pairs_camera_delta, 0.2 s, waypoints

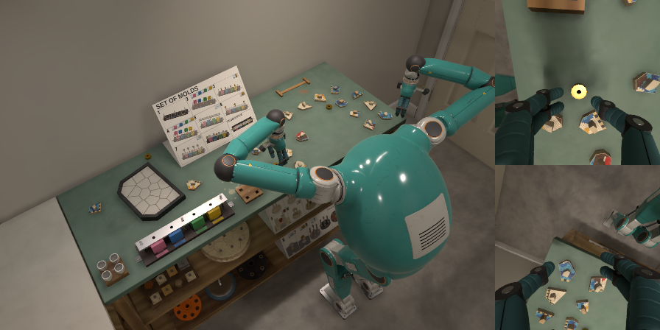R 684 -252 1778, 8 64 76, -46 70 -55, 67, tips 0 -43 145, 12 42 147, -12 42 147. L 123 -25 1707, 7 64 76, -56 -61 57, 39, tips 0 29 145, 12 -28 147, -12 -28 146. Base. Camera 1354, -7 -64 -76

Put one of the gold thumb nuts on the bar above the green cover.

R: position x=+0 y=+0 z=+1 grip=+1 thumb thumb_x=+0 thumb_y=-1 thumb_z=+0 index index_x=+0 index_y=+0 index_z=+0 middle middle_x=+0 middle_y=+0 middle_z=+0 | L: position x=+0 y=+6 z=+9 rotation rx=+0.2 ry=-0.3 rz=-0.2 grip=-1 thumb thumb_x=+0 thumb_y=+0 thumb_z=+0 index index_x=+0 index_y=+1 index_z=+0 middle middle_x=+0 middle_y=+0 middle_z=+1 | base forward=+0 left=+0 turn_left=+0.0
